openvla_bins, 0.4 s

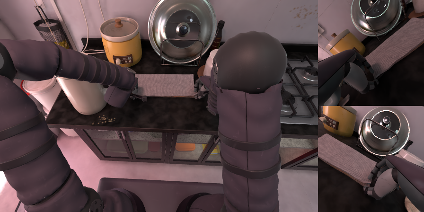R 186 -62 837, -23 40 89, -7 -92 39, 9, tips 15 23 140, 15 60 141, 7 35 80, -9 32 70, -22 31 63. L -117 -60 838, 2 36 93, -10 93 -35, 10, tips 15 -23 140, 15 -61 141, 6 -35 79, -9 -32 70, -22 -32 63. Camera 1467, 0 -59 -81

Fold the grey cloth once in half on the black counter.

133 146 119 114 128 125 21 128 128 128 128 128 128 128 128 128 128 128 128 128 128 128 124 145 118 109 126 129 22 128 128 128 128 128 128 128 128 128 128 128 128 128 128 128
